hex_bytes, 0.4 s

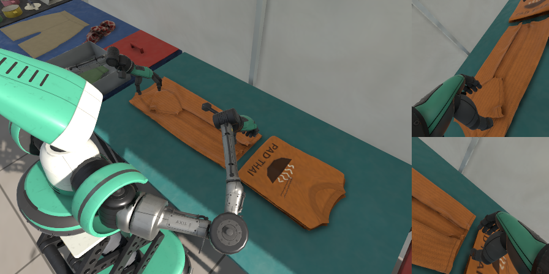R 96 758 618, 1 100 0, 68 0 73, 47, tips 15 15 125, 21 78 125, 4 78 125, -12 78 122, -28 80 109. L -300 759 917, 0 100 0, -95 0 -31, 75, tips 15 -2 124, 21 -91 125, 4 -92 125, -13 -92 122, -27 -90 109. Base. Camera 902, -4 77 63, 100 5 0

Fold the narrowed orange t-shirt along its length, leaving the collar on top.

9157ED80281180E78E81F80080080080080080080080080080080080080080080080080080080080080039D8008008008008008008008008008008008008008008008517BB7B5
